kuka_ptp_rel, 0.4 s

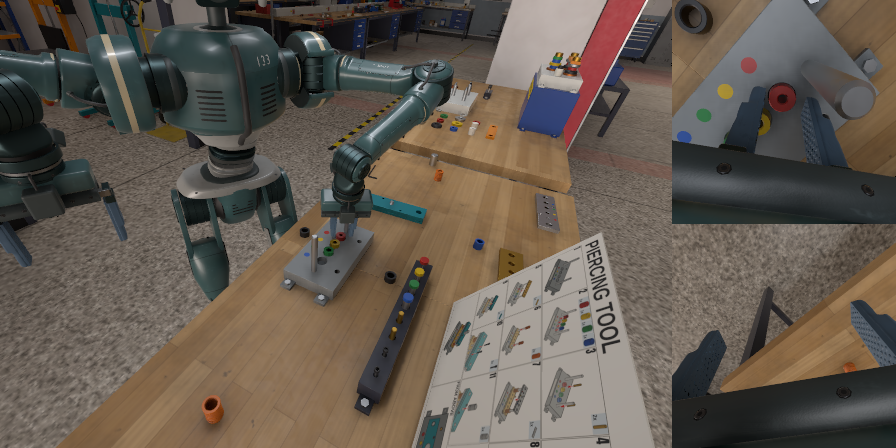R joints -19 108 25 124 106 -85 40, 341 -344 206, -1 -1 -100, -1 100 -1, 110. L joints 96 35 -114 113 -84 77 -133, 355 143 56, -18 10 -98, 47 88 0, 33. Torso joints 432. Base. Camera 853 -228 549, -65 46 -61, 54 84 6

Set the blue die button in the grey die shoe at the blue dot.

R: PTP_REL {A1 -0.02, A2 -0.02, A3 -0.01, A4 -0.06, A5 -0.01, A6 0.00, A7 -0.07}
L: PTP_REL {A1 1.19, A2 11.44, A3 0.50, A4 -4.03, A5 3.48, A6 0.24, A7 10.27}
L: GRIP(38.4)
